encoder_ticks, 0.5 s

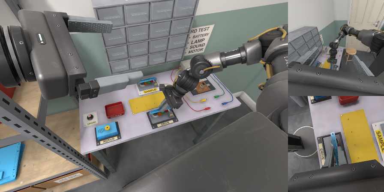R joints 86 63 -120 116 -36 -3 -125, 425 -301 56, 12 45 -89, 98 -18 4, 13. L joints 103 20 -57 140 -53 -16 -59, 321 -92 525, 11 -95 -30, -96 -3 -27, 110. Torso joints 726. Camera 117 -35 661, 55 -29 -78, -46 -89 0
3025,2765,687,3370,1643,2018,628,13,3218,2270,1403,3641,1451,1869,1373,110,726

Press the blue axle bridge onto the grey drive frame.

3017,2760,686,3360,1648,2022,622,0,3218,2270,1403,3640,1451,1869,1371,110,726
